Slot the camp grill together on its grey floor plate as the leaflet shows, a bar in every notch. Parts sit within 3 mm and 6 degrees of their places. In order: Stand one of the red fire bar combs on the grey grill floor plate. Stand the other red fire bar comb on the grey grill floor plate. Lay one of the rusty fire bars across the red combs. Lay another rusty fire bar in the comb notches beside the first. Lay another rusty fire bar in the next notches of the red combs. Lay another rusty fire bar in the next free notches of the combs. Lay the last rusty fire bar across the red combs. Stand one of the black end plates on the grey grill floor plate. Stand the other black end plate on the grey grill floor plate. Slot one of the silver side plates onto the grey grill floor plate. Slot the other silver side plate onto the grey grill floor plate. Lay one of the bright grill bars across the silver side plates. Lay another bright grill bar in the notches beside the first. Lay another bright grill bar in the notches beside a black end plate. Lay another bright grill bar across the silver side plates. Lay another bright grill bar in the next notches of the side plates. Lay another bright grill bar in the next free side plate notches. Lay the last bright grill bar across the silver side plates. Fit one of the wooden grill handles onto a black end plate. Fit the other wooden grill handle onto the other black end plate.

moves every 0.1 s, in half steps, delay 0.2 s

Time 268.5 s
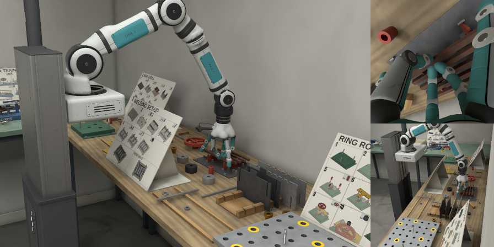C516 R539655657498600503584500554006t500489645i596469642m507509646r494509646l411471645e486508634

Rt502520486
Rt502520486r505486492
Rt502520486
Rt502516490m494486491r504490494
Rt501506497m498495497r501496498
Rt500499500m500501500r500501500
R498498498m500501500r499501500
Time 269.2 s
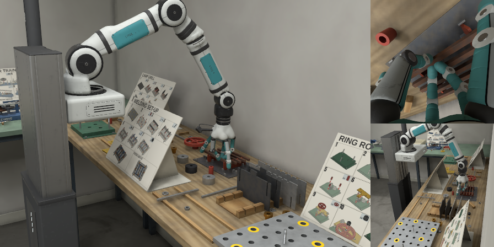C516 R539655657498600503584500554007t500488646i596469642m507508646r494509646l411471645e486508634

Rt500500499m501501500
R500496498t500500499m501501500r499501500
R500496498t500499499m502502500r498502500
R500494498m501502500r498503500
R498494498m501502500
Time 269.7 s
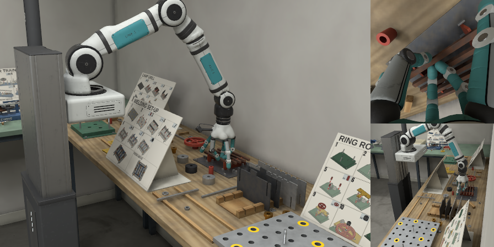C516 R539655657498600503584500554011t500485646i596469642m509510646r493510645l411471645e486508634

R498492498
R500490498
R500488498i503499498l496499498
R498488498t500499501i509497494m500501501r499501501l487496492
R498492498i509497493m500502501l484495490
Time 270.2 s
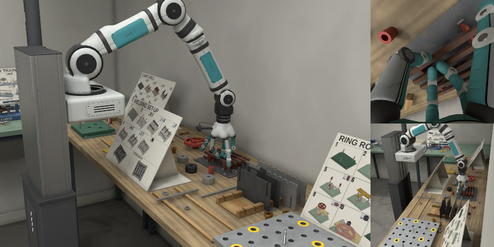C516 R539653657498600503584500554014t500485646i598469641m510512646r491513645l409470644e485507634

Rt500499501i508497494
Rt500499500i508497494l489497492
Ri507497493l492497493
R498494498l494498495
R498478498i504499496
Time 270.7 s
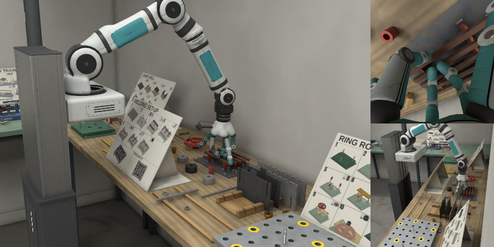C516 R539652657498600503584500554017t500483646i609464633m510513646r491513646l391465632e485506634

R500456498i502500498
R501432496
R502416486
R509422459i505498495
R517438429498500500500l500500499
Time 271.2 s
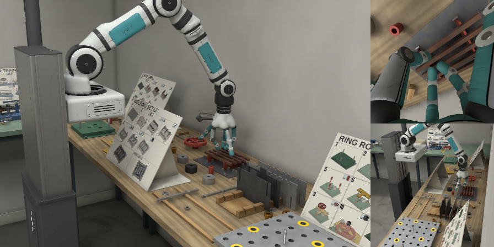C516 R539639656498600503584500554017t500483646i607465635m510513646r491513646l388463630e479497631

R525464408
R527482398l499500499
R527492394498500498500
R527492394l498499498
R525492394i502499498l496499496
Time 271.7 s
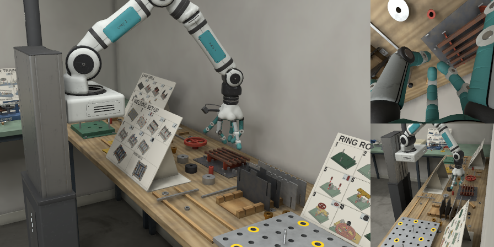C516 R545629632498600502584500554017t500483646i608465633m510513646r491513646l390464632e478491618

R527492394498502500500
R527492396498502498500
R527492396
R525492396i505499495
R525492398498502498500
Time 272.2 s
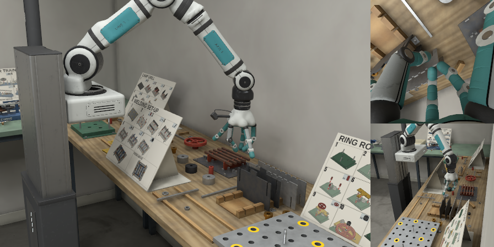C516 R553627600499600502585500553017t500483646i608465634m510513646r491513646l389464631e481493604

R524492404
R521492413
R516494432
R510496452
R505496477498500498500
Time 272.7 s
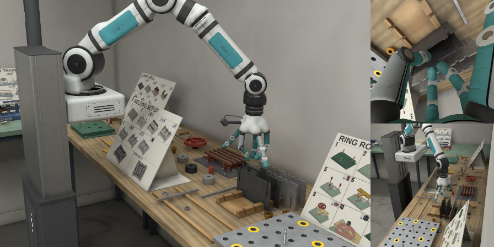C516 R559626579500600501585500552017t500483646i608465633m510513646r491513646l389464631e483497593

hold
hold
hold
hold
hold
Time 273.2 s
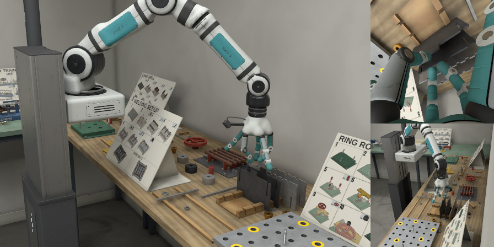C516 R560626576500600500585500552017t500483646i608465633m510513646r491513646l389464631e483498591

R496498502
hold
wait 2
R496514501
R496532501
R498544500
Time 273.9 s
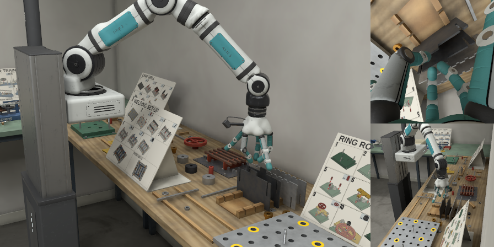C516 R559629576500600500585500552017t500483646i608465633m510513646r491513646l389464631e483498592

R498544500
R496536501
R496524501
R498510500
R498502500
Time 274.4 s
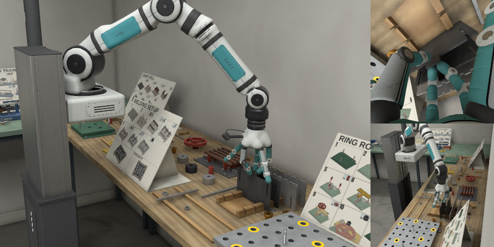C516 R559638576500600500585500552017t500483646i608465633m510513646r491513646l389464631e487504591

hold
Rt500501500m499499500r500499500l498499498
Rt500504500m497496500r502496500
hold
Rt500504500m497496500r503496500
Rt500504500m497496500r503496500
Rt500504500m497495500r503496500
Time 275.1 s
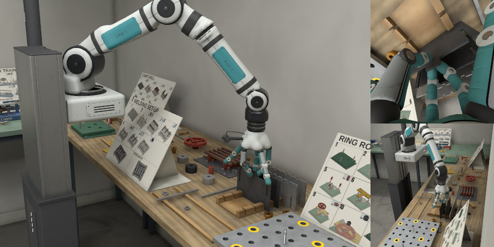C516 R559639576500600500585500552009t500487646i608465633m507510647r492510647l388464630e487505591

Rt500504500m496494501r504496500
Rt500499500m495494501r505494501
Rt500512492i503499497m491490491r509490492l501500500
Rt500524482i501500500m484480479r515481481l503501503
Rt500533472i497501502m480475469r520476471l505502505
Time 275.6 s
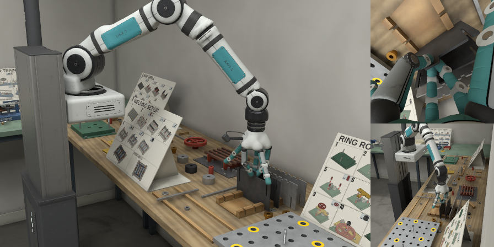C516 R559638576500600500585500552003t500489647i608465633m506506651r493507650l388464630e487505591

Rt500531474i495502504m481476473r519476474l506502505
Rt500530475i494502505m481475474l506502505
Ri494502504l505502504
Ri494502504l504501503
hold
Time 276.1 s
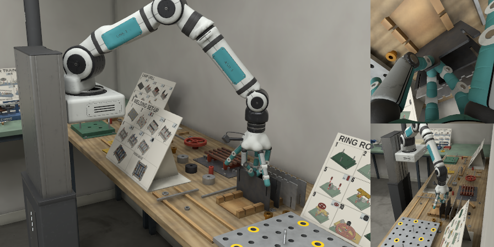C516 R559639576500600500585500552000t500493645i602467638m505506647r495506647l397467638e487505591

Ri494502503
R496492501
R496490501i495502503
Ri494502503
hold
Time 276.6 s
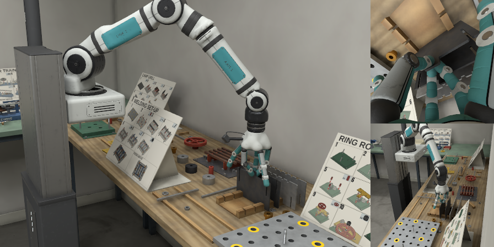C516 R559638576500600500585500552000t500493645i593470643m505506647r495506647l400467640e487504591

hold
R498484500
R498474500
R498458500
R496442501
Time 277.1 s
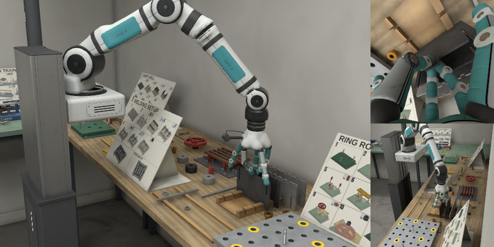C516 R559636576500600500585500552000t500493645i589471645m505506647r495506647l400467640e486503591

R496418501
R498402502
R498398514500508502500
R497404527500516502500
R499428540500526500500
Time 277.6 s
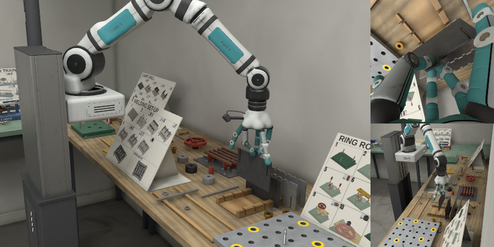C516 R559616577500600500586500550000t500493645i589471645m505506647r494506647l400467640e479492593

R498456551500532500500m481475475r519475474
R497480557500536500500
R497492557500536500500
R497496557500536500500
R497494557500536500500
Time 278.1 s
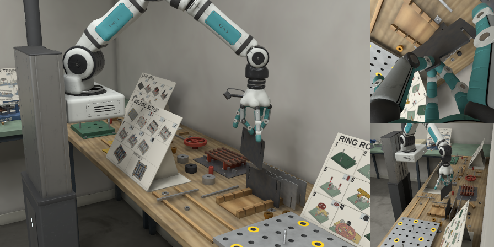C516 R560606590500600500597500523000t500493645i589471645m505506647r495506647l400467640e475487599

R497494557500534500500
R497494555502534500500
R499494555502536500500
R499494555500536500500
R497496557500536500500
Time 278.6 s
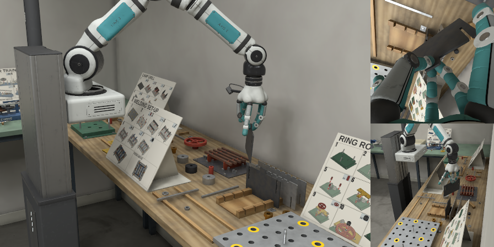C516 R560606607500600500599500486000t500493645i589471645m505506647r495506647l400467640e475486606

R497496557500536500500
R497494555500534500500
R497494555502534500500
R497496555502536500500
R497496555500536500500
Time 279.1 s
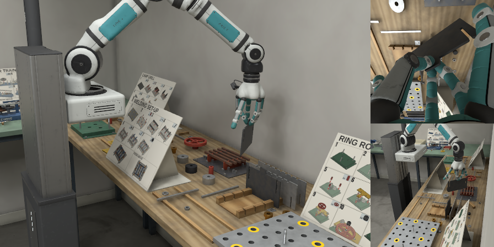C516 R560606623500600500589500454000t500493645i589471645m505506647r495506647l400467640e475487612

R499494557500536500500
R499494557500536500500
R497496555502536500500
R497502553502534500500m481476476r520475473
R498528547500530500500
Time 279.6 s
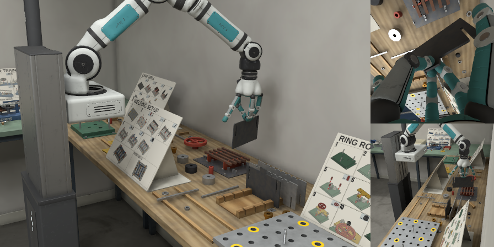C516 R560606637499600500571500429000t500493645i589471645m505506647r495506647l400467640e476489619

R499556538500524500500
R499572522500514500500
R499570506502506498500
R498556498
R496538499
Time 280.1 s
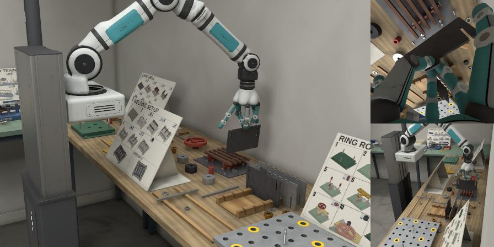C516 R561621646500600500556500417000t500493644i589471645m505506647r495506647l400467640e482497624

R498518498
hold
R498494498500500500500
hold
R498496498
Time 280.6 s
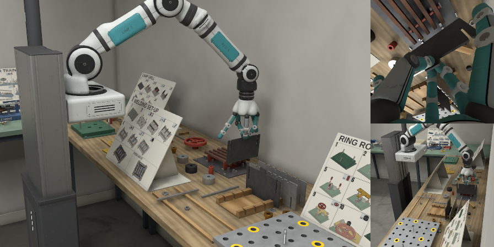C516 R560627645500600500556500417000t500493644i589471645m505506647r495506647l400467640e484500625

R498506500
R500518500
R498528500
R498532498
R498526498
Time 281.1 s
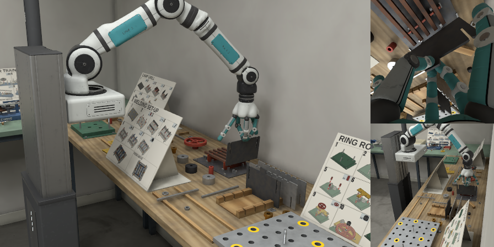C516 R560633646500600500556500417000t500493644i589471645m505506647r495506647l400467640e485503625

R498516498
R496508501
R495508505
R493508507
R493508507
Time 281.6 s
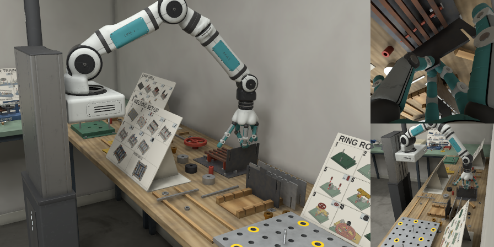C516 R560638646500600500556500417000t500493644i589471645m505506647r495506647l400467640e487506626

R493506505
hold
hold
hold
R498496498
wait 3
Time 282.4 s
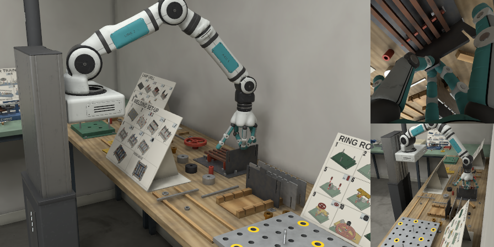C516 R559639647500600500556500417000t500493645i589471645m505506647r495506647l400467640e487507627

R498494498
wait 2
Rm482476476r519475473
R498498500t500522484m487483485r514481482
Rt500507496m498495496r503494496
Rt500499500m503500500r498500500
Rm503500500r497500500
Rt500499500m502500500
Rt500500499r498500499
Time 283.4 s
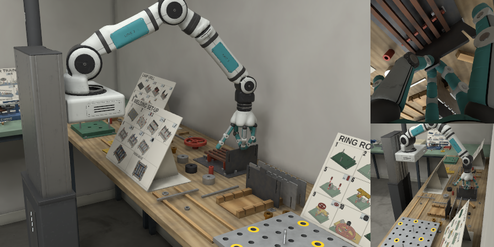C516 R559639647500600500556500417005t500491645i589471645m508508648r493508647l400467640e487506627

Rt500498499m502502499r498502499
Rt500498499m501502499r499502499
Rt500498499r500502500
Rt500498501i508497496m501502500r500502501l496499497
Ri513496492m500502500l492497493
Rt500499502i516495490m500501500r500501500
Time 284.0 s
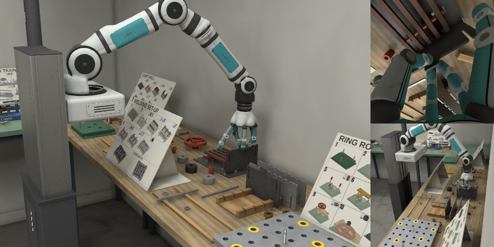C516 R559639647500600500556500417010t500488644i589471645m509510647r491510646l400467640e487507627

R498494498i513496491m499500500r501500500l494498495
R498488498i510497493m499500500
R498482498i507497494l495499496
R498476500t500499500
R500476500i502499498
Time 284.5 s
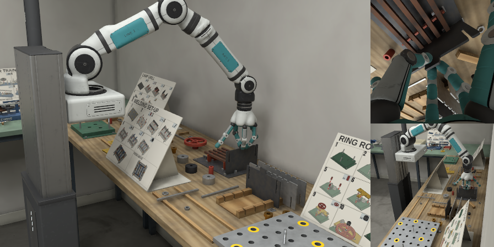C516 R559638647500600500556500417012t500487646i610465632m509511647r492511647l395466636e487505627

R498486498i503499497l496499497
Ri503499497
Rl496499497
Rl496498496
hold
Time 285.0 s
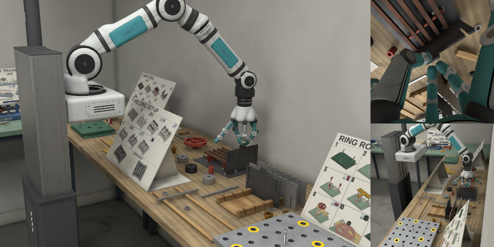C516 R559634647500600500556500417012t500486646i612464630m508511647r492511647l390464632e486504626

Rl497499497
R500500498
R501502496
Rl497499497
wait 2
R498478498
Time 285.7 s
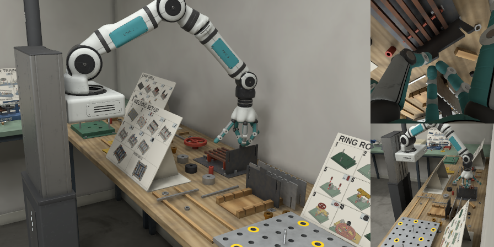C516 R559635647500600500556500417012t500486646i612464630m508511647r492511647l389464631e486504626

R498458496500498500500t500498500m501501500r499502500
R500450484500490500500m501502500
R504456469500480500500
R506474455500470500500r499501500
R507492447500466500500
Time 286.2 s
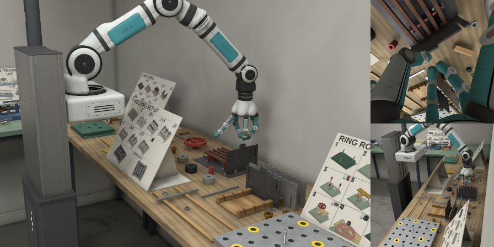C516 R560626644500600500562500422016t500484646i612464630m509513647r491513647l389464631e483499624

R507500443500464500500
R507500443500462500500
R505500443500462500500
R505500445500464500500
R507498445498464500500
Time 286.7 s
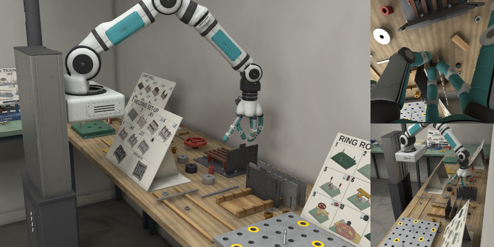C516 R562625627500600501587501451017t500484646i612464630m509513647r490513647l389464631e484498617

R507498445498464500500
R507500445500464500500
R507500445500464500500
R507500445500464498500
R507498443500464498500
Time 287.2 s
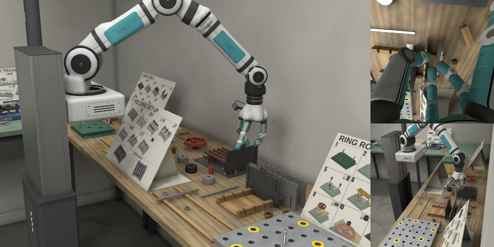C516 R564625612500600500599501483017t500484646i612464630m509513647r490513647l389464631e485499610

R505498445500462500500
R505498445500462500500
R507500445500464500500
R505500445498464500500
R505500445498464500500
